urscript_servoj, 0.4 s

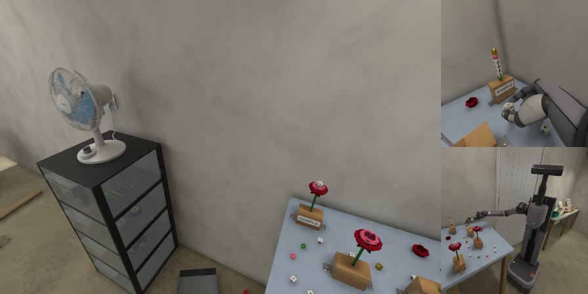R joints 148 127 41 102 -144 -40 94, 454 -544 860, 80 18 -57, 22 -98 0, 7, tips 13 25 104, 13 53 105, 5 37 55, -8 34 49. Torso joints 689. Base. Camera 139 14 1387, 85 16 -50, 19 -98 0
servoj([2.5863, 2.2194, 0.7177, 1.7875, -2.5133, -0.6960, 1.6425])
rq_move(232)
set_thumb([0.013, 0.025, 0.104])
set_index([0.013, 0.053, 0.105])
set_middle([0.005, 0.037, 0.055])
set_ring([-0.008, 0.034, 0.049])
set_torso([0.689])
set_base([0.000, 0.000, 0.0000])

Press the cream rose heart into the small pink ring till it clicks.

servoj([2.4344, 2.2420, 0.9382, 2.1131, -2.3285, -0.8629, 1.5695])
rq_move(255)
set_thumb([0.014, 0.035, 0.101])
set_index([0.014, 0.042, 0.102])
set_middle([0.005, 0.037, 0.054])
set_ring([-0.008, 0.034, 0.048])
